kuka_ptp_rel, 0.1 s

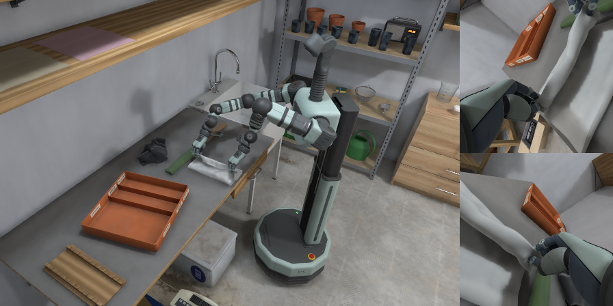R joints 65 24 118 67 50 13 -116, 623 -61 913, 10 11 -99, 66 73 15, 0, tips 14 40 101, 20 49 105, 4 47 104, -11 43 102. L joints 115 -14 45 109 71 8 64, 442 64 912, 2 4 -100, -79 -61 -4, 0, tips 10 -45 99, 19 -48 105, 2 -49 105, -11 -42 102. Torso joints 785. Base. Camera 602 1331 2039, -8 -78 -62, -100 8 3

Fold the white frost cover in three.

R: PTP_REL {A1 -0.06, A2 0.15, A3 0.06, A4 0.15, A5 0.00, A6 -0.05, A7 0.00}
L: PTP_REL {A1 0.01, A2 -0.15, A3 0.07, A4 -0.08, A5 0.09, A6 -0.12, A7 0.05}
L: GRIP(0.1)
SET_base({forward 0.5, left 0.9, turn_left -0.01})
